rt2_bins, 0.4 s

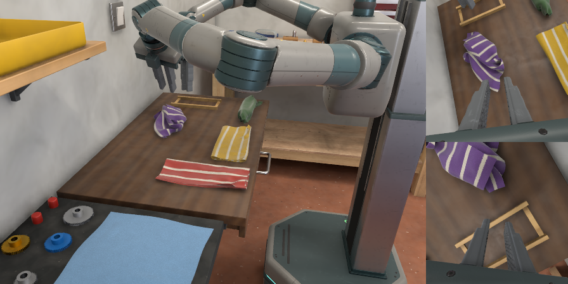R 661 -114 895, -1 13 -99, 74 -66 -9, 26. L 627 220 1007, 4 -53 -85, -97 17 -16, 26. Base. Camera 279 1210 1333, 18 -88 -45, -98 -20 1

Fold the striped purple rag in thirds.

0 153 158 114 122 133 110 203 122 150 133 94 152 144 204 128 128 128
